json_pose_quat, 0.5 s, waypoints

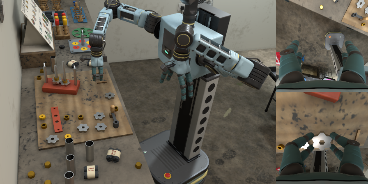R 407 -284 97, 0 0 -100, -41 -91 -1, 39, tips 19 -28 130, 19 28 131, -19 29 131, -19 -29 131. L 376 294 364, 0 0 -100, 0 -100 0, 112, tips 19 66 131, 19 -66 131, -19 -66 131, -19 66 131. Base. Camera 1104 984 1051, -50 -64 -59, -81 58 6
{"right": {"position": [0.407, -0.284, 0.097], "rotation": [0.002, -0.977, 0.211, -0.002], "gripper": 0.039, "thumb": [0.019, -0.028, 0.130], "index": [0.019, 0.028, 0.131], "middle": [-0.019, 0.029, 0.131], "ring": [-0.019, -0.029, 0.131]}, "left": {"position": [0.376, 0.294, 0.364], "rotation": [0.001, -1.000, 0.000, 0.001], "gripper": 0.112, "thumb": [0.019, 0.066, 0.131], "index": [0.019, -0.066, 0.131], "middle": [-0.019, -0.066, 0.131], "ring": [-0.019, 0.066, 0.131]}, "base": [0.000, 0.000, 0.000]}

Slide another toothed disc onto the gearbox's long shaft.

{"right": {"position": [0.516, -0.344, 0.212], "rotation": [0.003, -0.956, 0.292, -0.002], "gripper": 0.024, "thumb": [0.019, -0.014, 0.126], "index": [0.019, 0.005, 0.124], "middle": [-0.019, 0.005, 0.124], "ring": [-0.019, -0.007, 0.124]}}
